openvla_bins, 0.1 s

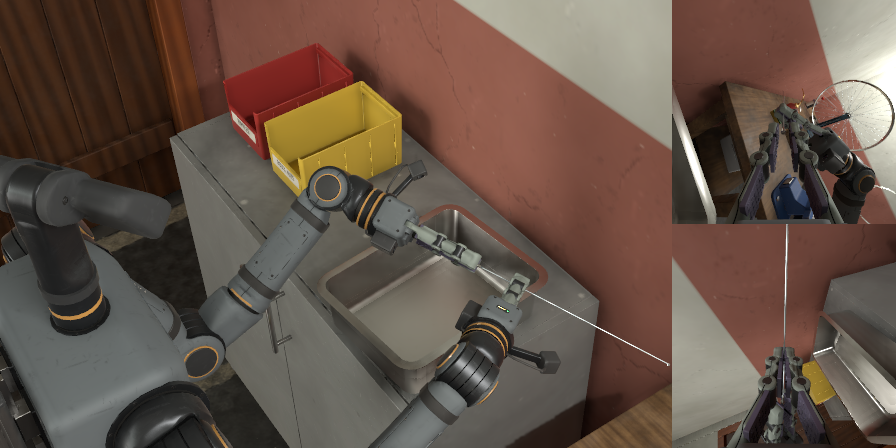R 263 91 1513, 42 -44 79, -27 77 57, 0. L 192 51 1532, 87 46 -21, -11 -22 -97, 13. Camera 1382, -8 -73 -68

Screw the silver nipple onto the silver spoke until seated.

128 128 128 128 128 128 0 128 127 128 90 110 137 32
